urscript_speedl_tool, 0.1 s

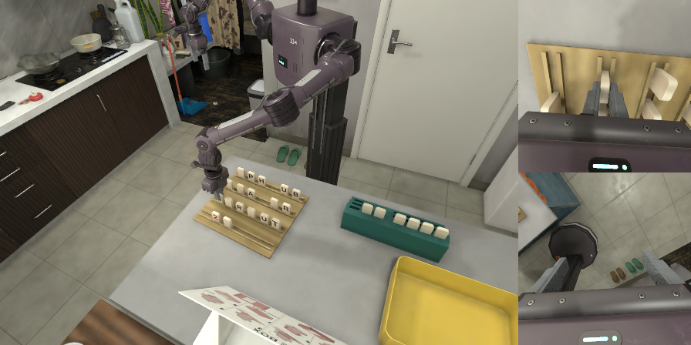R -301 554 1317, 0 100 0, -55 0 84, 110. L -221 892 806, 0 100 0, 53 0 85, 11. Base. Camera 943, -5 69 72, 100 6 0

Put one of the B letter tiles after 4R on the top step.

speedl(in_tool([0.000, 0.000, 0.000, 0.00, 0.00, 0.00]), a=5) # right
rq_move(0) # right
speedl(in_tool([0.003, -0.006, -0.069, 0.00, 0.00, 0.00]), a=5) # left
rq_move(255) # left
set_base([0.000, 0.000, 0.00])
